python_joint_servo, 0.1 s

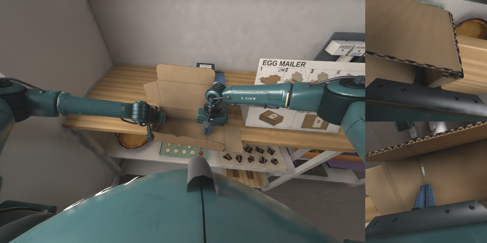R joints 84 19 -109 81 -88 70 -114, 470 -69 855, -7 1 -100, 7 100 0, 2. L joints 80 43 -111 108 -145 57 -96, 512 168 869, 58 -4 -81, 7 100 0, 9. Torso joints 432. Base. Head 6 50. Camera 100 8 1356, 64 7 -76, 10 -99 0
right.servo_j([1.475, 0.330, -1.909, 1.420, -1.534, 1.219, -1.987])
right.gripper.move(0.002)
left.servo_j([1.399, 0.754, -1.929, 1.892, -2.531, 1.001, -1.667])
left.gripper.move(0.009)
torso.move(0.432)
base.move(0.000, 0.000, 0.000)
head.move(0.103, 0.874)

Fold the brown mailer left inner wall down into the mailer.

right.servo_j([1.432, 0.314, -1.912, 1.359, -1.502, 1.221, -2.049])
right.gripper.move(0.000)
left.servo_j([1.374, 0.737, -1.939, 1.857, -2.546, 0.990, -1.656])
left.gripper.move(0.008)
torso.move(0.430)
